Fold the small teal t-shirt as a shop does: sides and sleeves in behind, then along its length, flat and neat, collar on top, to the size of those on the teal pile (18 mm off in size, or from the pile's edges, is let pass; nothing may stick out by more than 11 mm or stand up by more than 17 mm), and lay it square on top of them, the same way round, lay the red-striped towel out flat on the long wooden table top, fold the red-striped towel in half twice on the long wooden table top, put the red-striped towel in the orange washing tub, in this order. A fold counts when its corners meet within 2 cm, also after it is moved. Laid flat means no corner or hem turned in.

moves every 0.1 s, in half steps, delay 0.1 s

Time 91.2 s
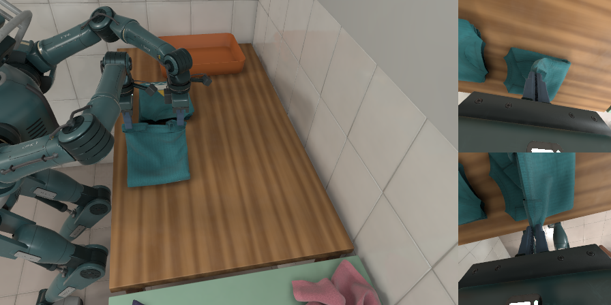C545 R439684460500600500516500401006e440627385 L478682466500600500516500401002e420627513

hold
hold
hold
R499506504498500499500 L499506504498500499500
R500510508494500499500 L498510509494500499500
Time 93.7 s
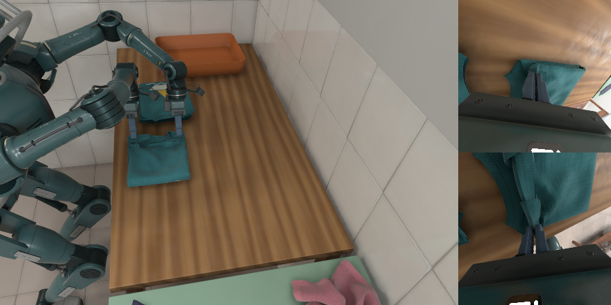C545 R437710474507591459516458410006e436638424 L475708480507591459516458411002e412645547

R499522504493500497500 L499522504491500498500
R499518504494500499500 L499520504494500499500
R499512502 L499512502496500499500
hold
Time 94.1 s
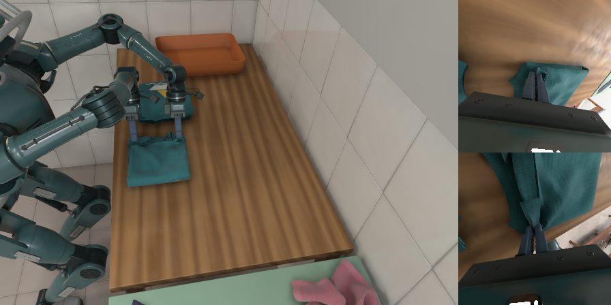C545 R436714476508589454515453413006e435642429 L475713481508588454516453413002e411649550

hold
R502500500
hold
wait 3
R500496498500500498510e496490501 L501496498500500500514
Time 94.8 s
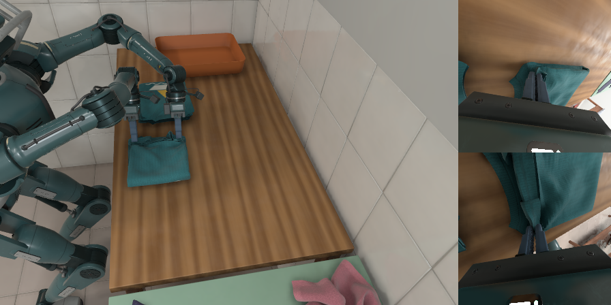C545 R436714476508589454515453413006e435642429 L475713482509588454515453413002e411650551

R501492496498498499500 L501492496500500502500
R501490496 L501490496
R500494498500500500500
hold
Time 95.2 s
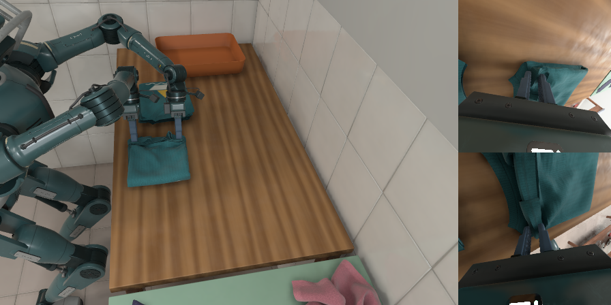C545 R437713475509588453516452413016e434641429 L475711481508588454516453413016e411649550

R499500504 L499498504
R499500513504500501500 L498498511504500499500
R496500519509500502500 L496500517508500500500
R495500524511500502500 L495500524511500502500
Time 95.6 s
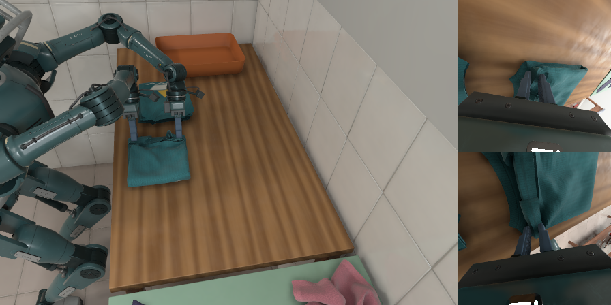C545 R436713476508589454515454413016e434641429 L475711482508589455516454413016e411649551

R496500526513500503500 L494500528513500503500
R495498530515500503500 L495500530515500505500
R495498532519500504500 L495498530519502504500
R493496532521500503500 L495496532521500503500e500472490
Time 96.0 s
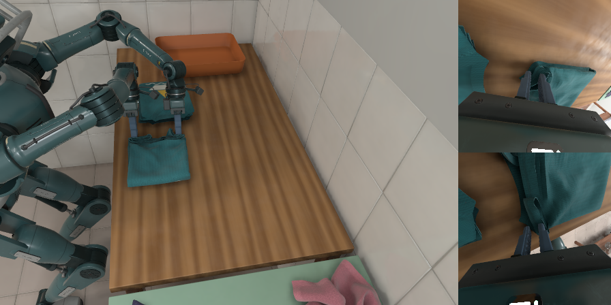C545 R435712481507593463516462409016e434641429 L474711487506593463517463409016e410646551

R495490530523500503500 L495488532522500505500e501468485
R496476526524500505500 L494476526524500505500
R496462519524500505506 L496464519524500505506
R499452506524500505500 L499452504524500505500
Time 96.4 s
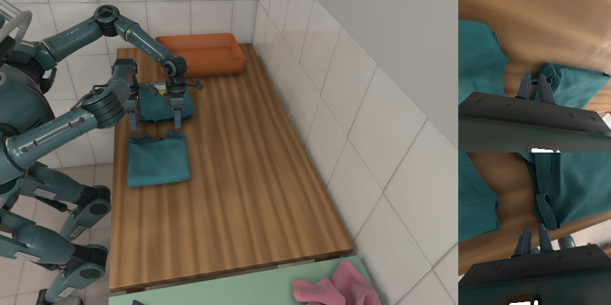C545 R434710488504598478517478404016e436640426 L472708494503598479517478404016e410640548

R502446491524500505509 L502446491524500505510
R506446472521500503500 L506446474521502503500
R505454462517500504500 L508452463519500504500
R504472472511500502500 L506472472
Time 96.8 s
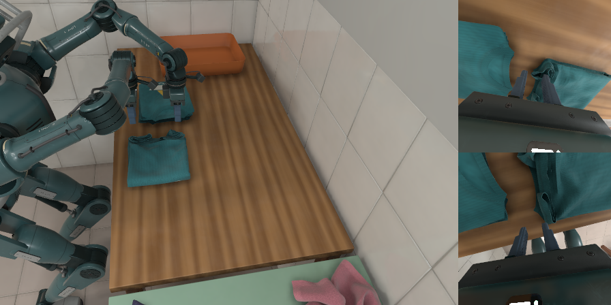C545 R435699486502600495517495402030e439635415 L473698492501600495517495402030e413632539

R502490489 L502490489504500501500
hold
hold
R503502493 L502502491
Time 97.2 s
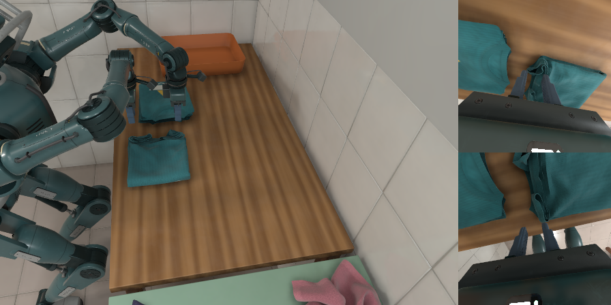C545 R435695483501600500517500402030e440634408 L473694489499600500518500402030e414630534

R505504486500500502497 L503502485500500500497
R506504482e502494483 L502504481
R506504480500500500500e502494483 L502504481
R506504480 L501506479
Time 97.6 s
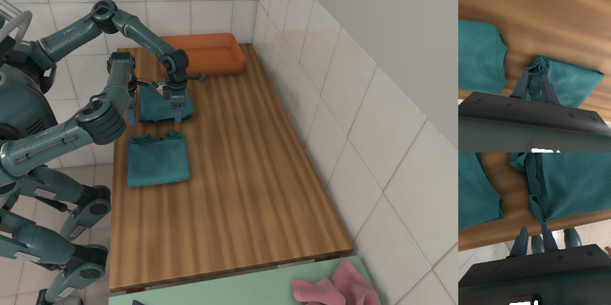C545 R436696480500600500517500402027e441633406 L474694486499600500518501402027e415630532

R507508478500500500496 L501508477500500500496
R509510477 L503510477
R507512478500500500497 L503510477500500500497
R507512478 L503512477
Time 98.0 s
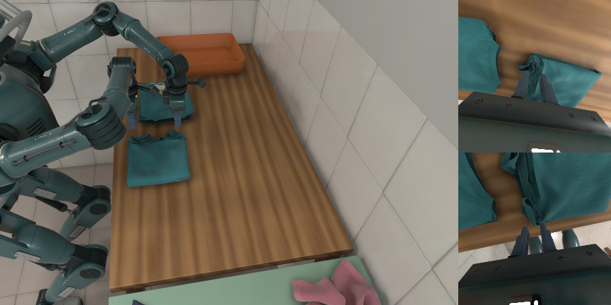C545 R437697476500600500517500402023e442634401 L474696482499600501518501402023e417631529

R505512478 L503512477
R508514480 L503514477
R506516480498500500495 L501516479500500498495
R506518480 L502518481
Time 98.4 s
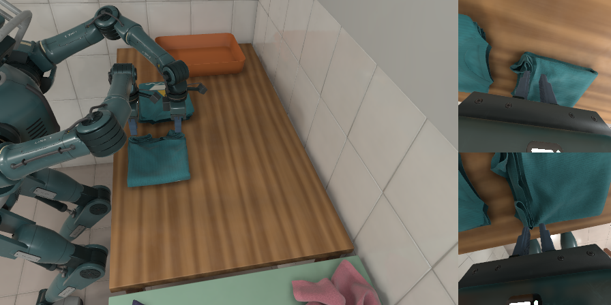C545 R438700472500600500517500402020e443635397 L474698477499600500518501402020e419632525

R506518482 L502520483
R505520485 L503520485
R505522485 L503522485
R503526487 L503526487
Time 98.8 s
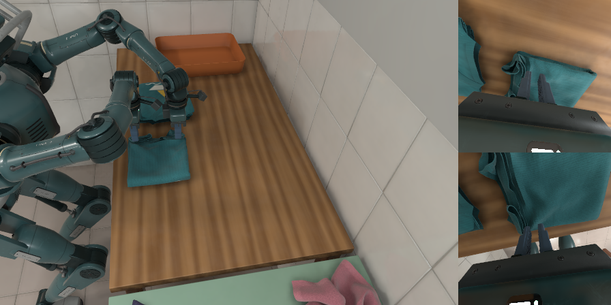C545 R440704468500600499517499402015e444637394 L475703473500600500518500402015e421634523

R504530489 L501530487
R502530491 L500528492
R499526496 L500526498
R498520509 L498522509
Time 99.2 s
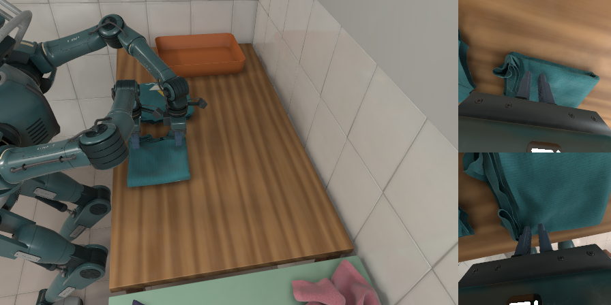C545 R440710465500600499517499402015e445640392 L475708471500600500518500402015e422637521

R496516519 L496516519
R496510526500500500497 L496508526500500500497
R494506526 L496504528
R496502526e496496526 L496502526
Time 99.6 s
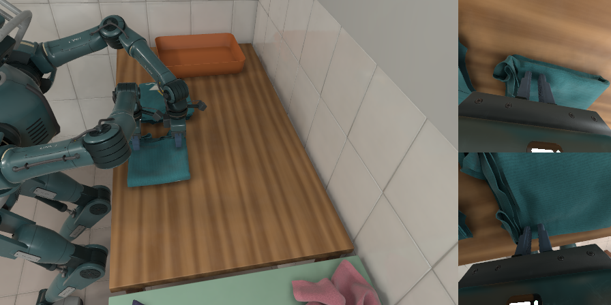C545 R440714468500600499517499402012e445642396 L475712474500600500518500402012e422638524

R495500524 L495502524e492492516
R497500523 L495502522
R497504521 L496502519
R496504519 L496504519
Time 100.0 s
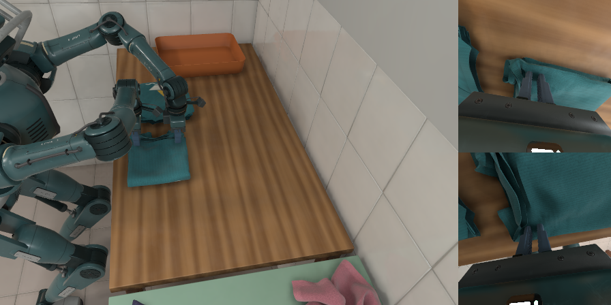C545 R439714473500600499517499402012e445641401 L474712479500600500518500402012e420637527

R496504517 L498504517
R497504515 L497504515
R497504513 L497504513
L498502509
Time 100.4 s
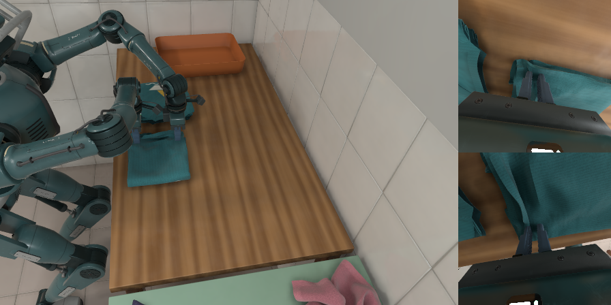C545 R438715477500600499517499402012e444642405 L473713483500600500518500402012e419637530

hold
hold
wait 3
R500488500 L500488500
R500476500 L500476500
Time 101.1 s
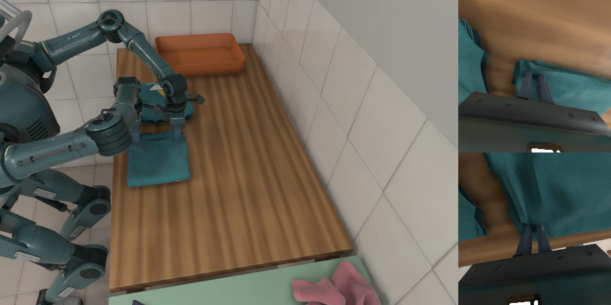C545 R438715478500600499517499402012e444643405 L473713484500600500518500402012e419637531

R500466500 L500466500
R501462498 L501462498
R503458493 L503458493
R503456485 L505456485
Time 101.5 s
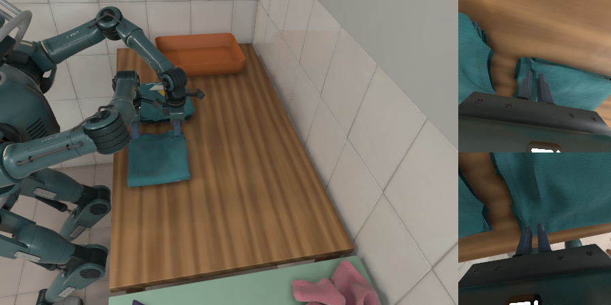C545 R438709478500600499517499402012e443640405 L473707484500600500518500402012e418635531

R501458471 L508456473
R503460460500500500505 L512460462500500500505
R504470456 L512470456
R504480456500500500510 L512482454500500500507
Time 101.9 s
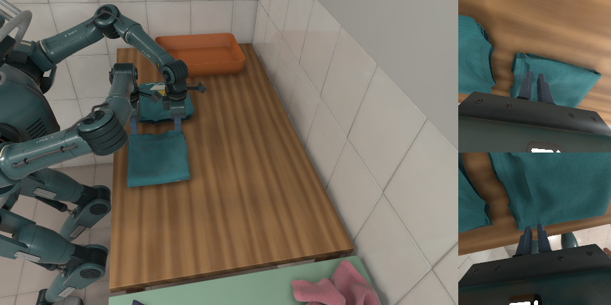C545 R438700473500600500517500402013e443635398 L474698478500600500518500402016e418632527

R505490453 L510490455
R505494453500500500504 L510494456500500500504
R506496455e496494456 L510496456
R507498459500500500503e495494460 L509498459500500500503
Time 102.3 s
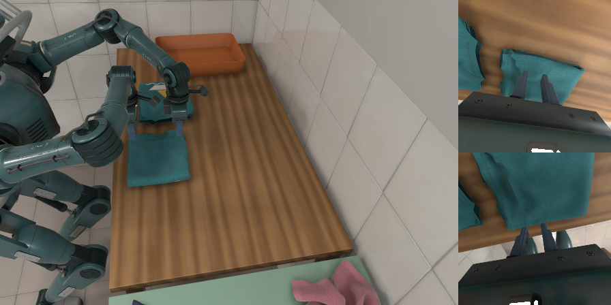C545 R439697463501600500517500402027e443634388 L477695469500600500518501402027e421632518

R506500464 L508500463
R505498468 L507500470
R502500481 L504500483
R501500494
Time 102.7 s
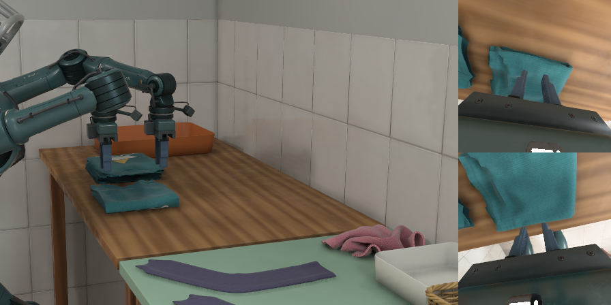C512 R425614742501600500535500406030e440551669 L461613755500600500535501406030e397551793

hold
hold
hold
L500500500 B501496500
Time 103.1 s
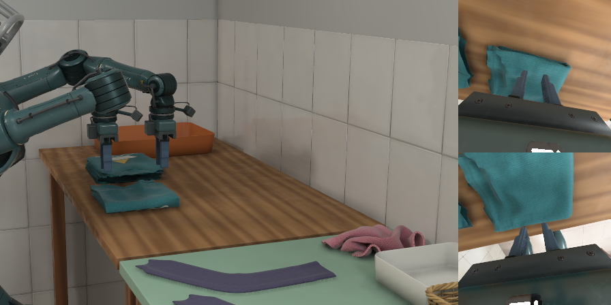C512 R425614741501600500535500406030e440551668 L461613754500600500535501406030e397551793

B501488501
B502479501
B503473501
B504470501
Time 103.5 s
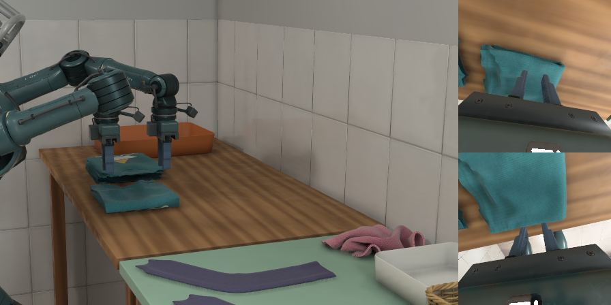C512 R427614736501600500535500406030e442551664 L463612749500600500535500407030e399551789

B504469502
B504472502
B503477501
B502485500
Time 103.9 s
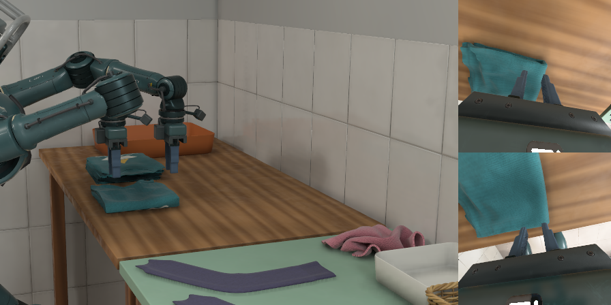C512 R433614725501600500535500407030e448551653 L469613738500600501536501407030e405551778

B501493500
hold
hold
hold
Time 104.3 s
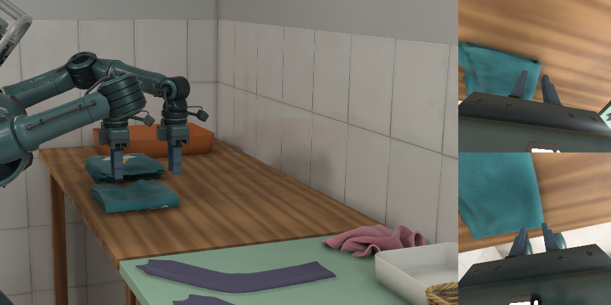C512 R435614723501600500536500407030e450551649 L471613736500600500536501407030e407551774

hold
hold
R500510496504500502500 L498510496504500502500
R498520494508500504503 L498520492508500504503
R497530488510500505500 L495530488510502503500
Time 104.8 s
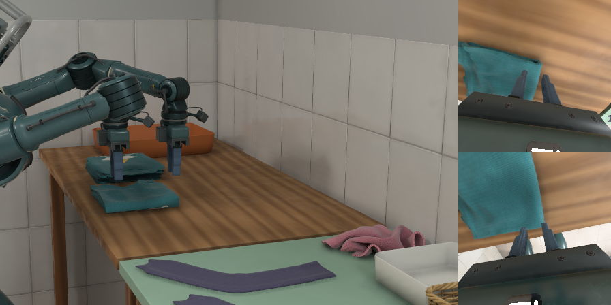C512 R434615722500600502536502407030e450552649 L470614736499600502536502407030e407552774

R497534488512500505500 L493532488512502503500
R495536488512500505500 L493536486512500505500
R497534488512502505500 L495536484512500505500
R498530490512502503500 L495530488512502503500
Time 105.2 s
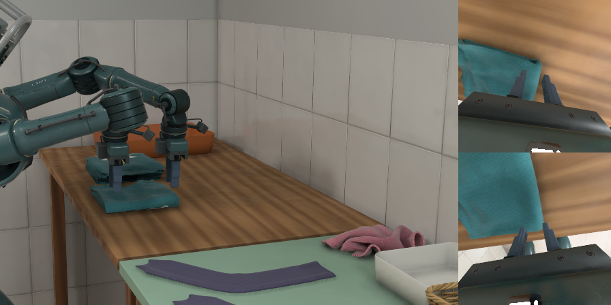C512 R434623720496599510535511407033e452557642 L469621733496599511535512407033e409554768

R498524490510500503500 L496522490510502503500
R498514494 L498514494
L500506498
hold
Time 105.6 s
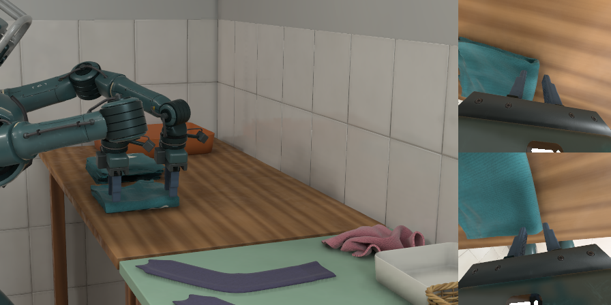C512 R433627718494598516535517408033e453562637 L469625731494598517534518408033e411557763

hold
R500506500 L498504502
R500512502 L496512504
R500518502 L494518506
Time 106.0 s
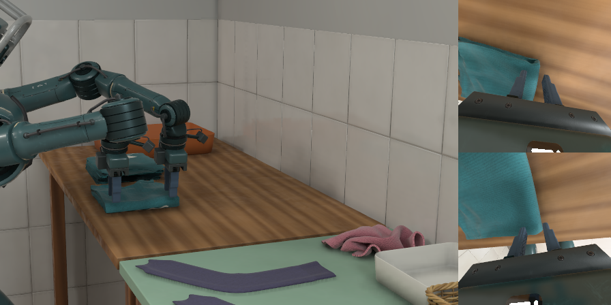C512 R433628719494599516535517408033e453562637 L468626731494598516534517408033e411557764

R500520502 L494520506
R500522502 L496522504
R500522502 L500522502
R500520500 L500520500
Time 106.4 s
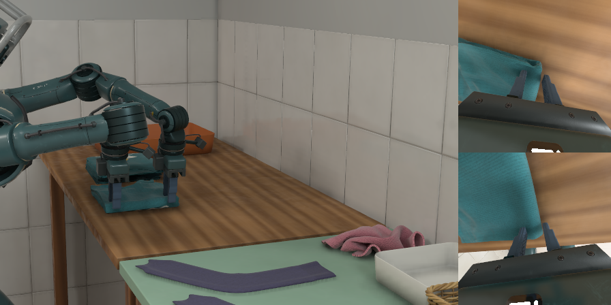C512 R433632719494599516535517408033e453564638 L467630732494598516534517408033e411558765

R500514500 L500516500
R500508500
hold
hold
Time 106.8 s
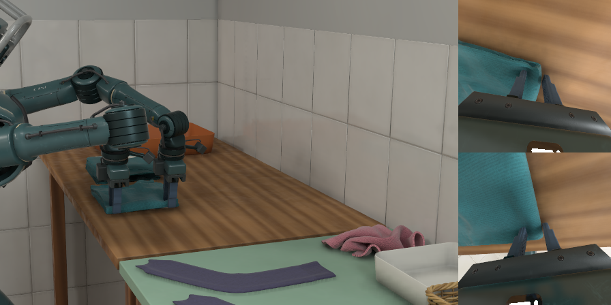C512 R433634719494599516535517408033e454566638 L468633733494598516534518408033e411560765

hold
R500502500 L500502500
R500504500 L500504500
R498506500 L498508500
R498506502 L498508502
R500506502 L500506502
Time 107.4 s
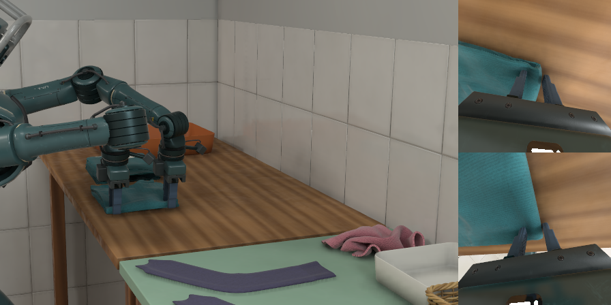C512 R433635719494598516535517408033e454566638 L467633732494598516534517408033e411560765

R500506500
R500506500 L500504500
L500506500
hold
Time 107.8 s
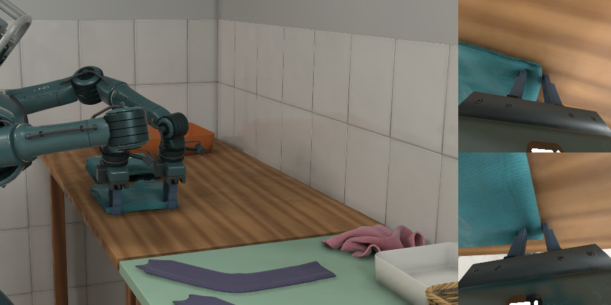C512 R433636719494598516535518408033e454567639 L467634733494598516534518408033e411561765

L500506502
R500506500500500500497 L500506502500500500497
hold
hold
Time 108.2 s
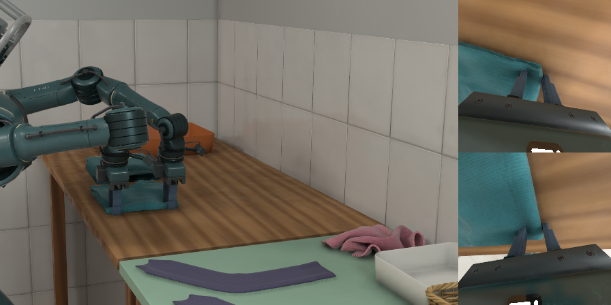C512 R433636719494598517535518408030e454567638 L467634733494598517534518408030e412561765

hold
R500506498498500500495 L500506500500500500495
hold
R502506498
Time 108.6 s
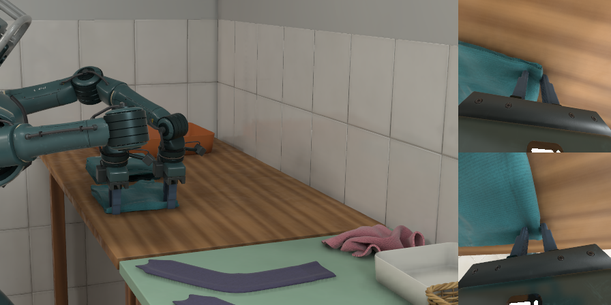C512 R433636720494598517535518408026e454567638 L467634733494598517534518408026e411561765

L500508500498500500500
R500506498498500500495 L500506500498500500495
hold
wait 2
R502508498498500500495 L500508500500500500495
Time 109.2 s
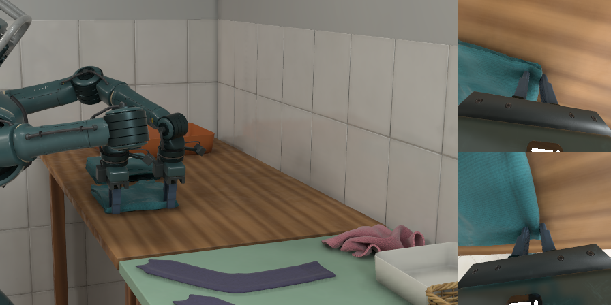C512 R433635720494598517534518408022e454567638 L467634733494598517535518408022e411561766

hold
R500506498 L502508498
R500506498
R500508498498500500494 L500508500498500500494
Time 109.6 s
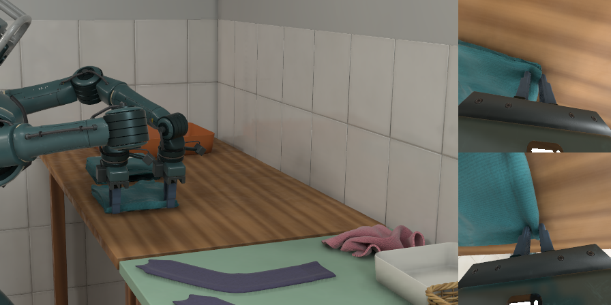C512 R433635720494598517534518408018e454567638 L467634733494598517535518408018e411561765

L500506500
R500508498
R500506498
R500506498498500502493 L500508498500500500493
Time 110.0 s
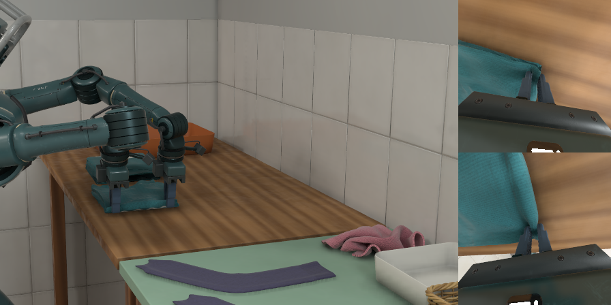C512 R433635719495598517534518408013e454566638 L467634733494598517535518408013e411560766

R500506498498500502493 L500508498500500500493
R500508498 L502508500
hold
L500506500
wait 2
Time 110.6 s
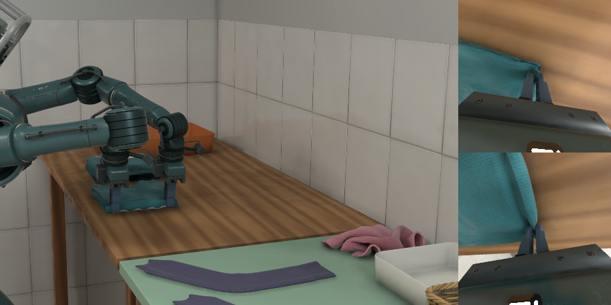C512 R433635720494598517534518408007e454566639 L467634733494598517535518408008e411560765

R500506498
hold
hold
L500508500
hold
R500508498
hold
L502506500
hold
L500508500
hold
R502506498
hold
L500506500
R500508498
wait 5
R500506498 L500508502
hold
hold
L500506500
hold
R500508498
hold
hold
hold
L500508500
R500506498
hold
hold
hold
R500508498
L500506500
hold
hold
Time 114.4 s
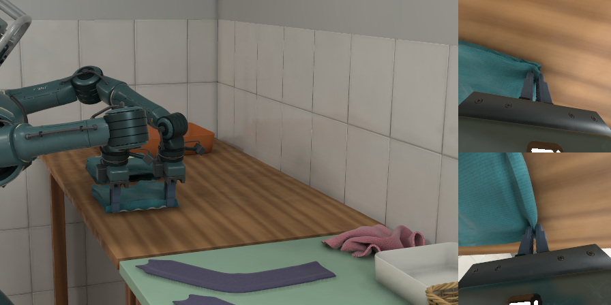C512 R433635720494598517534518408007e454567639 L467634733494598517535518408008e411560765

hold
R502506498
hold
L502508500
R500508498
hold
hold
L500506500
hold
hold
R500506498
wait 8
R500498498496500498500 L500498502496502500500
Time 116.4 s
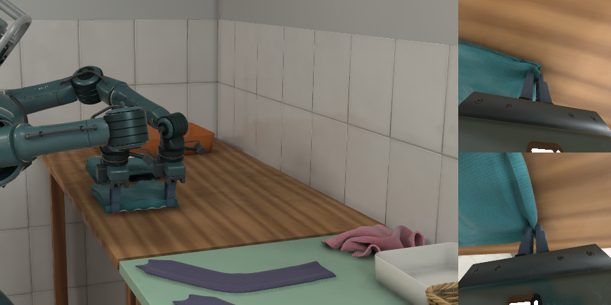C512 R433635720494598517534518408007e454567639 L467634733494598517535518408008e411560765

R500488500494500498500 L500488502
R498478502494500498500 L500480504494500498500
R498472502494500498500 L500474504494500496500
R498470504494500496500 L498468504492500496500
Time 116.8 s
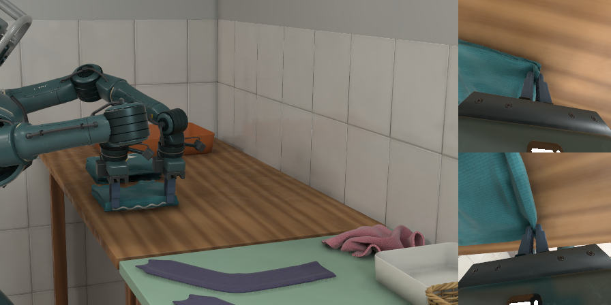C512 R433632720495599513535514407007e454565640 L467631733495599513534514407007e411559767

R498468506492500496500 L498466504492500498500
R498464506492500498500 L498464506492500498500
R498462506492500498500 L500462506492500496500
R496460504492500496500 L498460506492500496500
